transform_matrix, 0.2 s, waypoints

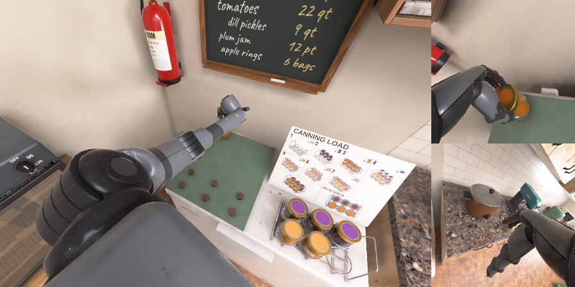R 427 -502 443, 2 -1 -100, 82 -57 2, 96, tips 17 -13 122, 29 106 123, 6 107 125, -18 107 121. L 699 476 112, -1 1 -100, -60 -80 0, 64, tips 16 -6 123, 27 -86 125, 6 -88 124, -13 -42 57. Base. Camera 107 48 741, 51 43 -75, 65 -76 0
right matrix: 0.574 0.818 0.020 0.427 0.819 -0.574 -0.011 -0.502 0.002 0.023 -1.000 0.443; gripper: 0.096; thumb: 0.017 -0.013 0.122; index: 0.029 0.106 0.123; middle: 0.006 0.107 0.125; ring: -0.018 0.107 0.121
left matrix: 0.799 -0.601 -0.007 0.699 -0.601 -0.799 0.011 0.476 -0.013 -0.005 -1.000 0.112; gripper: 0.064; thumb: 0.016 -0.006 0.123; index: 0.027 -0.086 0.125; middle: 0.006 -0.088 0.124; ring: -0.013 -0.042 0.057
base: 0.000 0.000 0.000

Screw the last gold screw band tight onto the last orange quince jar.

right matrix: 0.574 0.818 0.018 0.429 0.819 -0.574 -0.014 -0.500 -0.001 0.023 -1.000 0.443
left matrix: 0.557 -0.831 -0.011 0.697 -0.831 -0.557 0.008 0.476 -0.013 0.005 -1.000 0.104; gripper: 0.050; thumb: 0.019 -0.041 0.118; index: 0.026 -0.069 0.123; middle: 0.006 -0.071 0.121; ring: -0.013 -0.043 0.056
